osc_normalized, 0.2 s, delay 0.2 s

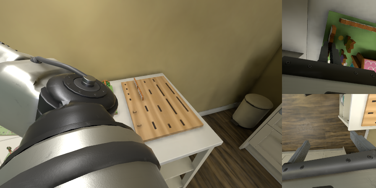R 401 46 347, 0 0 -100, 0 100 0, 110. L -69 609 59, 0 0 -100, 16 99 0, 7. Base. Head 64 39. Camera 78 77 519, 34 70 -63, 90 -44 0

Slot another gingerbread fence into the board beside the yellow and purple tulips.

[0.000, 0.000, 0.000, 0.000, 0.000, 0.000, -1.00, 0.001, -0.004, -0.007, 0.000, 0.000, 0.000, 1.00, 0.000, 0.000, 0.000, 0.000, 0.000]
